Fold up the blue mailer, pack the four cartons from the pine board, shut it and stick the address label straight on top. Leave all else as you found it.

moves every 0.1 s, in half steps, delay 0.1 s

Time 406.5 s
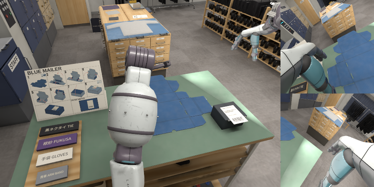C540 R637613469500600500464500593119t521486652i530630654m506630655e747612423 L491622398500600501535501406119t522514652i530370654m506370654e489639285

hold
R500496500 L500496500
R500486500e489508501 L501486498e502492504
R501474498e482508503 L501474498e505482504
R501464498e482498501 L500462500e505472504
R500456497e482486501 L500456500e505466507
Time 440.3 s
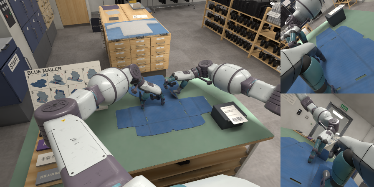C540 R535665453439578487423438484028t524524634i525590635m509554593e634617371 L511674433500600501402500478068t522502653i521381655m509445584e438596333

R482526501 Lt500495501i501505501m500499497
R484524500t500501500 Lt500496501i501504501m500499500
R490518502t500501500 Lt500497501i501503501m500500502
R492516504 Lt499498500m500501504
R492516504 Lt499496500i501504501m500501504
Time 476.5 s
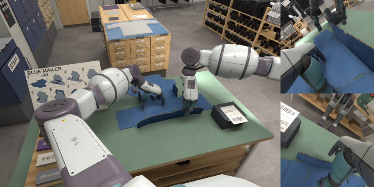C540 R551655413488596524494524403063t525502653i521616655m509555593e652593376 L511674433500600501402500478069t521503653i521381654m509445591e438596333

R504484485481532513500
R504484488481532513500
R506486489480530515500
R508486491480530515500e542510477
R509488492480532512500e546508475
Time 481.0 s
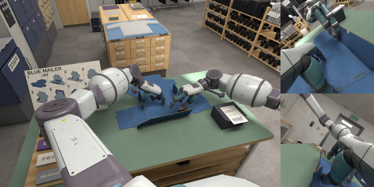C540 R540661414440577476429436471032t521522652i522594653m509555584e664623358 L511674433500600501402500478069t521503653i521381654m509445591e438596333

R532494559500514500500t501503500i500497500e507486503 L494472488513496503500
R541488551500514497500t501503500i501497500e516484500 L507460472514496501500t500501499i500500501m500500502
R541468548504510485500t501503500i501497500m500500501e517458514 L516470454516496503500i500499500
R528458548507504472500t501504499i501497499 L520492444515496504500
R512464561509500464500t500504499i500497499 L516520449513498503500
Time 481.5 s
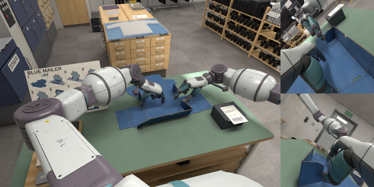C540 R548657428441579482424439478026t522526652i523590653m509555581e666618360 L512667429497599512403500475068t522502653i521382655m509445593e428590327

R498484573509500461500t499487498i498512495m500500511 L511538460512498502500
R486500578509500461500t500489492i500509490e433436557 L508546478e491512485
R481510577509500461500t501495485i501504485e419440555 L503538493e500510497
R480514576510500462500t502503484i503495487e407444551 L500532500
R478520575510500462500t501506489i502492493e395450547 L500540497500500500500
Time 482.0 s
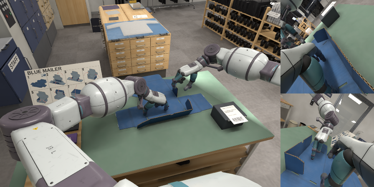C540 R549653446470595489409469474034t523520644i523595642m509554592e653601373 L515674420495598520404500474069t522502653i521382654m509445593e423591321

R476520578510500459500t501508496i502491498 L498542499t501499501
R475524575510500462500t500507499i500495500
R481516549506500477500t500508500i500495500 Li503498501
R499506504499500502500i500497500 L499506507500500500500t504498501
Rt500500499i501492498m500500499 Lt504498501i503498501
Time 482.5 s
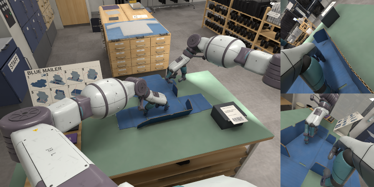C540 R545657463499600496404498473019t524531634i525584636m509555593e625590382 L515674420495598522404501473069t519503653i519383654m509445593e424592321

Rt501506496i502488495m500499496 Lt504499501i503499500
Rt502513494i503484492 L500508500
Rt502514495i502489495m500500496
Rt499496503i498510505m500501503
R498508506501500496500m500500503 L496524499497500500500t502498500
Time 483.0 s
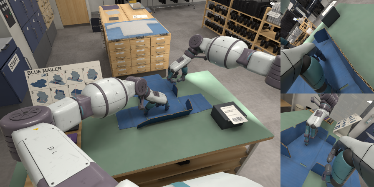C540 R546656462496600495404494473000t526544629i528567629m509554589e629591382 L515674421495597522404501473069t522502654i523381655m509445593e423592321

R496512515503502490500i498513505m500500503 L493544497496500499500i500501500
R492510517503502490500m500500502 L490552497496500499500i499501500
Rt500499500 L490552497t503498500
Li501502500
hold
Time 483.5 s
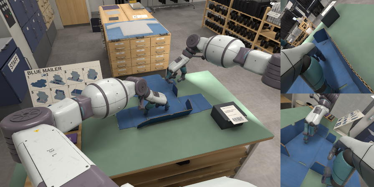C540 R545657463501600497403500474013t524534633i526582635m509554593e624590382 L515674420494598521404500473069t519501653i520380654m509445593e424592321

Lt506500500i502504501
hold
Lt507499500
R495504509 Li503504502
Lt508499501i503505502
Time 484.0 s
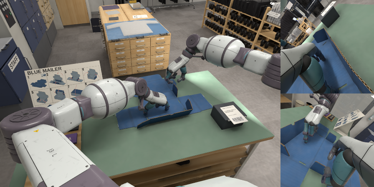C540 R545657463501600497403500474013t524534633i526582635m509554593e625590383 L515674420495598521404500473069t519502652i520380654m509445593e424592321

L489550501496500499500t508499501
Lt508499501i503506501
Lt509499501
R497512507
R497534510 Li503507501
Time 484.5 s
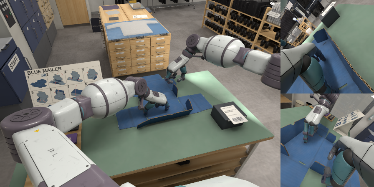C540 R545657463501600497403500474013t524534633i526582635m509554593e624590383 L515674420495598521404500473069t520502653i521380654m509445593e424593321

R496556512498498499500 Lt509499502
R497566513 Li503508502
R496560512500498500500 Lt510499501
R498538509 L490552497
Li502508502
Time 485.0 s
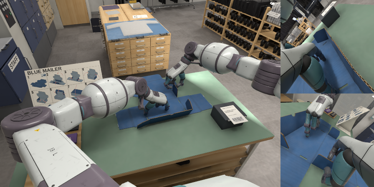C540 R545669465501600496404500473013t524534633i526582635m509554593e617595382 L515674420495598521404500474069t521502654i522380654m509445593e424592321

hold
Rt500502500i500498500 Li502509502
Rt500505500i500495500
Lt510499501
Ri500495500
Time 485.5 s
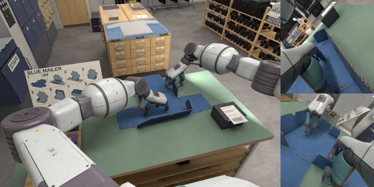C540 R545670465501600497404500472009t524537633i526579635m509554593e617596382 L515674420495598521403501474069t521503653i521381655m509445593e424593321

Ri501495500
Rt500501500i501495500
Rt500502500i501495500 Lt511498500
Rt500503500i500495500 Li503509501
Rt500504500i500495500
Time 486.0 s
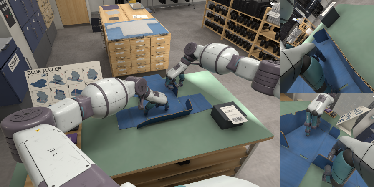C540 R545670465501600497404500472002t524540633i527572635m509554593e617596382 L515674420495598521403501474069t521503653i521381655m509445593e424593321

Rt500504500i500495500
Rt500504500i501496500
Rt500504500
Rt500500499 Lt511497501
R500500500500500500500t501506496i501493496m500500497e523492500 Li502510502
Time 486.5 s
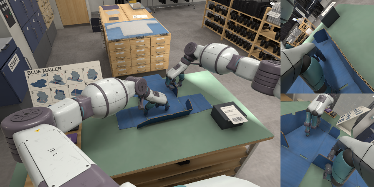C540 R545669465501600497404500472000t524545634i528566636m509554593e617596382 L515674421495598521403501474070t521503653i521381654m509445593e424593321

R502494491502500501500t502512493i502488492m500499496e547492499
R504490485504500501500t503516492i503485490
R507490482504500501500t502515492m500500496 Lt511497501i502511502
R507492475503500503500t502516492i502485490m500500496
R508494471503500503500i503484490m500500496
